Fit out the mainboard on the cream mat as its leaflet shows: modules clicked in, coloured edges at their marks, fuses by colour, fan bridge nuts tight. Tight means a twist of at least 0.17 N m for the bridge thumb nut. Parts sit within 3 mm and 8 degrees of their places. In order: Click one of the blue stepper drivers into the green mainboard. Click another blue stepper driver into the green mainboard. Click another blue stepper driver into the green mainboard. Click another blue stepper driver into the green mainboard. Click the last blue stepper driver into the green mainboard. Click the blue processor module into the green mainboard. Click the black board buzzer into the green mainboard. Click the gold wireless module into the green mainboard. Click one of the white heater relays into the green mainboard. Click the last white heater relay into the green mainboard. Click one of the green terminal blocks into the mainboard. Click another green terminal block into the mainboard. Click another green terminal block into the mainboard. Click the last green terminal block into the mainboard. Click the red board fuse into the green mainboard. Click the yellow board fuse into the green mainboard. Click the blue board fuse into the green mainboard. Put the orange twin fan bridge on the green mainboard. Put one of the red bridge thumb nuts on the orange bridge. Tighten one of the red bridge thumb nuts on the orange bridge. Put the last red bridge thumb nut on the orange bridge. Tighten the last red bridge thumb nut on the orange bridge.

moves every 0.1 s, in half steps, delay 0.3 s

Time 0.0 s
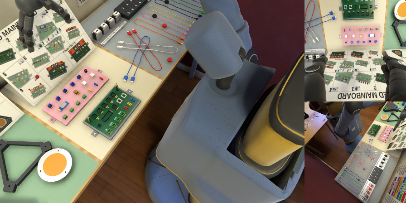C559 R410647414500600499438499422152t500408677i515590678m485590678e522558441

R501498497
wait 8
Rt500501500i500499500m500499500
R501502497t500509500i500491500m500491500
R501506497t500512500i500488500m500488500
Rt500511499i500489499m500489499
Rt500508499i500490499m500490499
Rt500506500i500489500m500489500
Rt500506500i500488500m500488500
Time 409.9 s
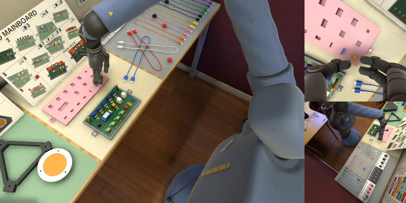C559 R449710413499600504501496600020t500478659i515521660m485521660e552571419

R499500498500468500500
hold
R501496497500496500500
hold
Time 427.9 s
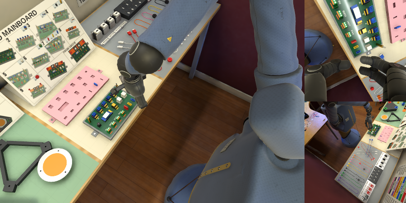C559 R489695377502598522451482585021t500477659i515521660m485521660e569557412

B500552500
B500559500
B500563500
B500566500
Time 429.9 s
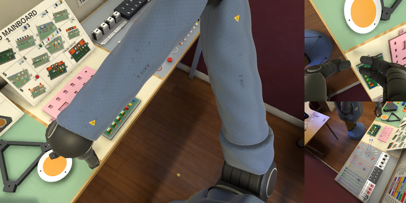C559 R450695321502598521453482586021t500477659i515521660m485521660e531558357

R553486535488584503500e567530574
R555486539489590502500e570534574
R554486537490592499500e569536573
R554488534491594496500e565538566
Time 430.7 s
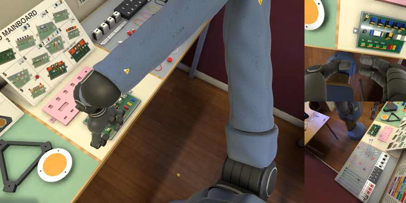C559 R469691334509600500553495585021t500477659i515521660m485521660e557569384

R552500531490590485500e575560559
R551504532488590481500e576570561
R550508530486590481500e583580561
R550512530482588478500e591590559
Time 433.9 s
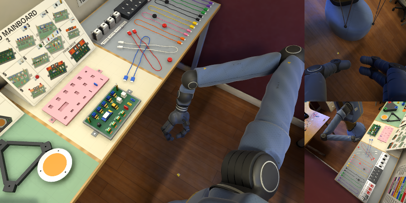C559 R539792369487586450406473479021t500477659i515521660m485521660e651677412

R513594483518514487500
R512596478516516488500e414520532
R514598477516518488500e415534527
R513602475517522489500e409544524
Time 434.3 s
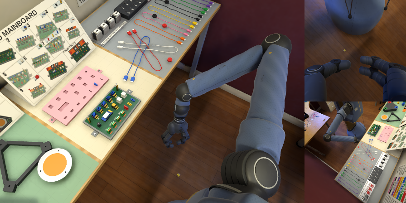C559 R543813367495592461402488484021t500477659i515521660m485521660e633671422

R514608470517526489500e402556521
R518610468515528490500e407568513
R516602469515532493500e423572505
R518602468516532495500e427578501
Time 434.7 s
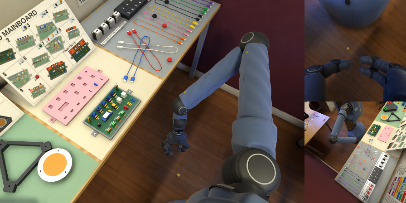C559 R545835363500596472400499496021t500477659i515521660m485521660e612676428

R517604466516534495500e435590494
R515604467517534497500e440596488
R514604465515534498500e446600482
R514600465514534500500e456600475
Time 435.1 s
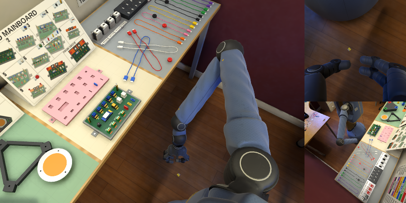C559 R549858356503598482402506518021t500477659i515521660m485521660e593692431

R513588468513532501500e467590473
R512570474513526501500e480576475
R507548484508518502500e499556479
R504526491506510501500e515536486
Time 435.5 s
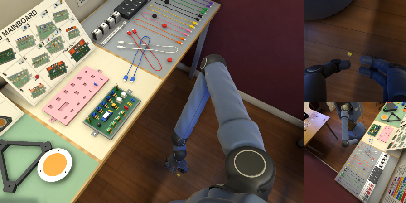C559 R552881349502600492409505542021t500477659i515521660m485521660e580713427

R501510494
hold
R500498500
hold
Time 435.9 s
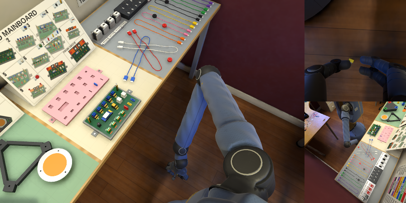C559 R554893346501600499416502555021t500477659i515521660m485521660e578725422

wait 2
R498498501
hold
R498498501
hold
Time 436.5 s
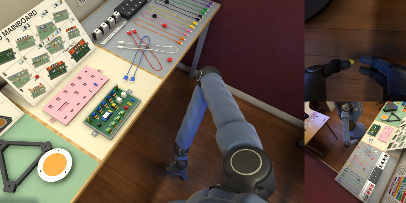C559 R554893345501600499416502555021t500477659i515521660m485521660e579726422

hold
R506502499e511506498
R512508497e523512495
R516516495e534522490
R512522497e541528486
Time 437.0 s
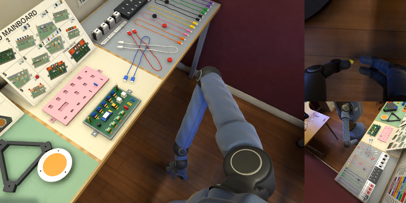C559 R554894346501600499416501555021t500477659i515521660m485521660e579726422

R509528499502498499500e542532483
R504528500e536532482
R502524499500500500500e527526486
R500520500e521520489
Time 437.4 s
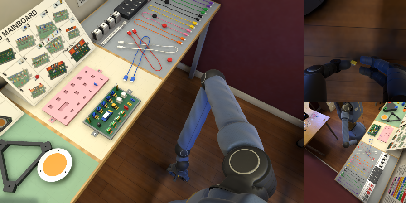C559 R557898345502600499416502555021t500477659i515521660m485521660e585730420

R498514501e520516490
R500508500e519512493
R500502500e519510493
Re520508494
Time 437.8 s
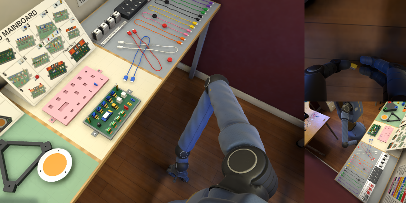C559 R557903345502600499416502554021t500477659i515521660m485521660e590735417

R500498500
hold
hold
hold
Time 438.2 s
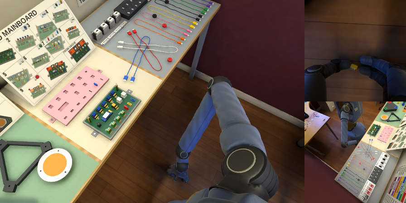C559 R557904345502600499416502555021t500477659i515521660m485521660e594737416

R502500499
R503500498
R503502498
R502502499
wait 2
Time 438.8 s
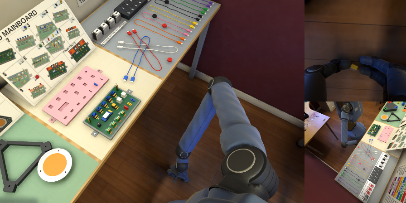C559 R557905345502600499416502555021t500477659i515521660m485521660e595738416

R500500500
Rt500504500i500496500m500496500
Rt500505500i500495500
R500500500t500505500m500495500
Rt500504500i500495500m500495500
Rt500503500i500496500
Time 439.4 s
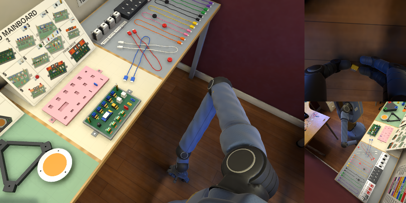C559 R558905344502600499416502555020t500478659i515520660m485520660e595738416

Rt500499499i500501500m500499500
Rt500501498i500500499m500498499
Rt500503497i500499499m500497498
Ri500498499
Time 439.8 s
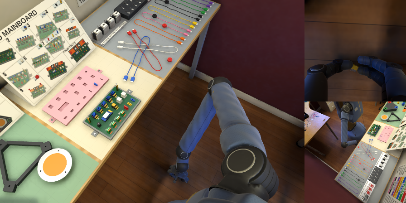C559 R558905344502600499416502555011t500482659i515514660m485517660e595738416

Rt500504498i500497499m500495498
Rm500495499
hold
hold
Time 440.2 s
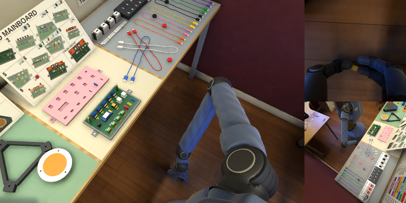C559 R558905344502600499416502555011t500482658i515514659m485517659e595738416

R500496500
R500494500m500494498
R500490500
R500484500
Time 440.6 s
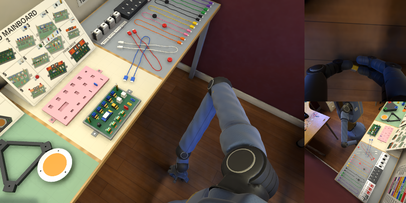C559 R558905344502600499416502555010t500483658i515512658m485517660e595738416

R500482500
R500482500
R502484499
R502488499
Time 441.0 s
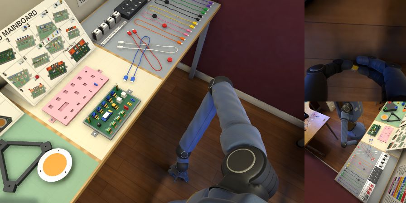C559 R558903345502600499416502555009t500483658i515512658m485517660e596737416

hold
R500496500
hold
hold
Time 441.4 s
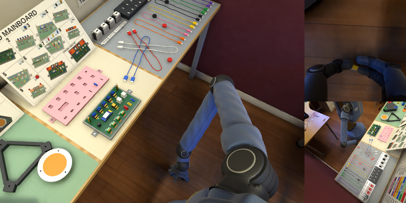C559 R558901344502600499416502555009t500483658i515512658m485517660e597736417

R498486501498500501500
R496470505494500501500
R495446510489500502500e525452517
R490426514483498503500
R489408516480498506500
R489398516476498508500
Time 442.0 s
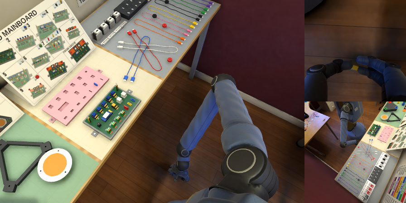C559 R557898345501600497416503555009t500483658i515512658m485517660e599733418

R487392517476498508500t500504499i500499500m500493496e571412512
R489392516476496508500e565416506
R487392517476496508500e567420501
R489394516479498508500e570426494
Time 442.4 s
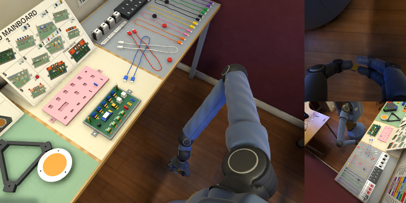C559 R555880348497599484416507553009t500483658i515512658m485517660e611717422

R488394515479498508500
R488394515480496510500
R489394516480496510500
R488392515479494511500
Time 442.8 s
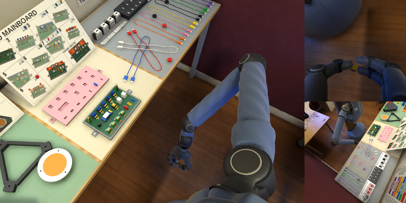C559 R552857351492595468414509550009t500482659i515511658m485517660e625700422

R488392515480494513500
R487394513482494513500
R487394513482494513500
R486394511481492514500
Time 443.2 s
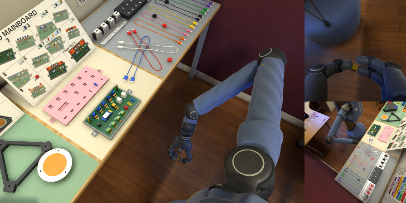C559 R550835354486588455412509546009t500482659i515511658m485517660e641687417

R486394508482490516500
R485394510483490518500
R484394508484490519500
R482394509485490521500e540488473
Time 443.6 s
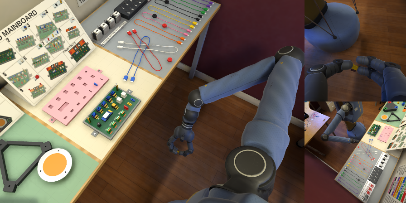C559 R546812356479580444409506542009t500482659i515511658m485517660e653679411

R481394507488490522500
R481392507486488523500
R480392506486488523500
R477394505487488525500
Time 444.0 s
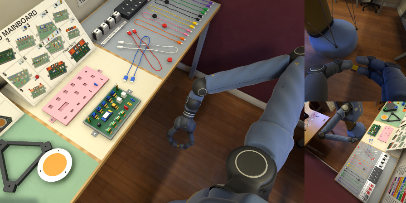C559 R543790358473571435406497535009t500482659i515511658m485517660e662674405

R477394505490488525500e521502485
R477394505490488525500
R473394505491488527500
R470396505492488529500
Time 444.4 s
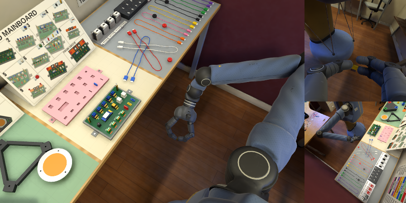C559 R538767359467560427406483528009t500482659i515511658m485517660e668672400

R466398502494488528500
R461400501495488526500
R452402499497490525500
R445404499499490524500
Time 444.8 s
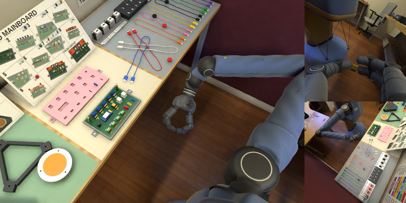C559 R533745361463550421408467522009t500482659i515511658m485517660e671672398

R437408497500492523500
R430416494499494522500
R425420493499496517500
R419424491500498514500
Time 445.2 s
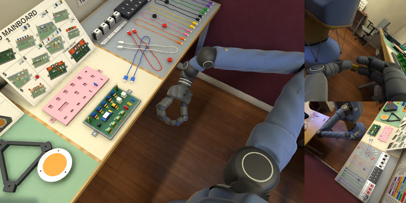C559 R523725361462542418414451515009t500482659i515511658m485517660e668672400

R414430490499502510500
R411434490497504507500
R408440489494506501500
R407444490493506497500
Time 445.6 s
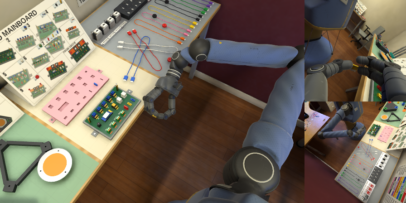C559 R508708360460538417420441511009t500482659i515511658m485517660e658672408

R404450489491508494500e423486539
R399456490490512487500e417486537
R390458491487514482500e406484538
R389466492487514480500
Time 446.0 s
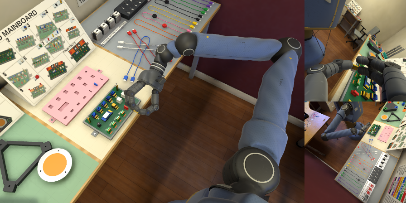C559 R489696359458536417421441515009t500482659i515511658m485517660e642672417

R395476495486516478500
R394482493486516478500
R394490493487514480500
R394496493488514481500
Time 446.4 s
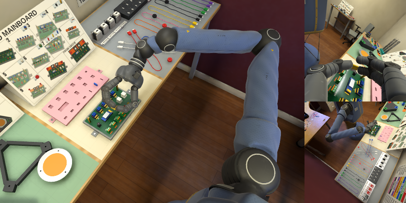C559 R467688357456535417416453525009t500482659i515511658m485517660e622668426

R393504491489514486500e408502511
R393510491491512489500
R395516490491510496500
R398524491493508504500
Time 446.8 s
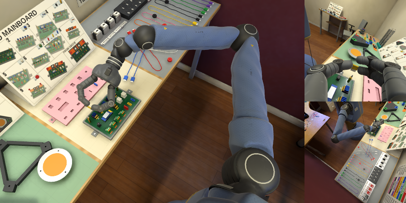C559 R444686357454534418412469537009t500482659i515511658m485517660e600668431

R406526493496508512500
R419526491498506515500e443532500
R444520493498504515500e464524499
R466514495499504510500
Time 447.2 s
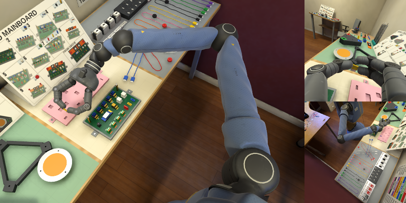C559 R422690355450530419414475544009t500482659i515511658m485517660e580670432

R485506498500504507500
hold
hold
hold
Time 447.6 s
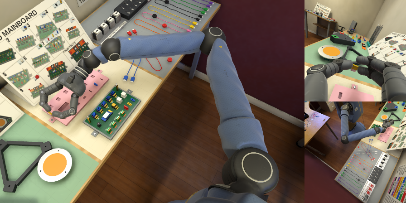C559 R409694354446525420417468546009t500482659i515511658m485517660e571674432

hold
hold
R501498497
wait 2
R501498497 B500498500
B500492500
B500484500
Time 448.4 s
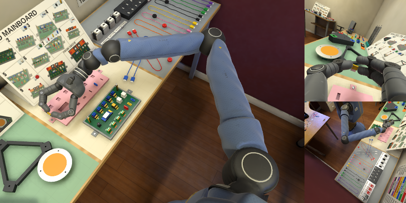C559 R408695354445524420418467547009t500482659i515511658m485517660e571675432

B500475500
B500467501
B500459501
B500454500
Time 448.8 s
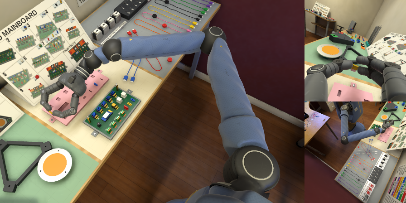C559 R410695356445524420418467547009t500482659i515511658m485517660e573675435

B500450500
Rt500505497m500494498 B500446501
B499444501
B499445500
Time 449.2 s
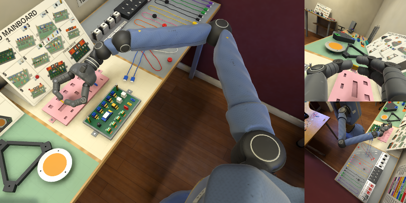C559 R419695370445523420418467547009t500482659i515511658m485517660e582675448

B500447500
B500450500
B500455500
B500461500
